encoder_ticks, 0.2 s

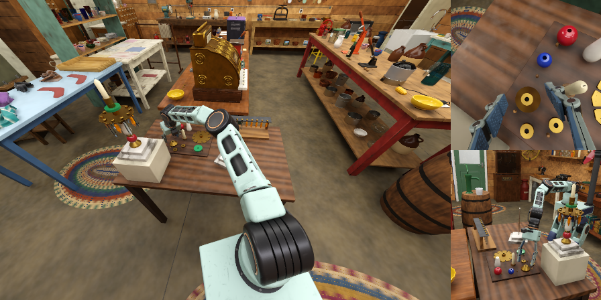R joints 2 81 57 49 -70 46 21, 784 259 854, 41 18 -89, 40 -92 0, 72. Torso joints 387. Base. Camera -3 114 1522, 65 -18 -74, -27 -96 0
2072,2974,2695,2606,1249,2577,2290,72,387,0,0,2048

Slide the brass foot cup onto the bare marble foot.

2073,2976,2692,2609,1247,2569,2293,72,387,0,0,2048
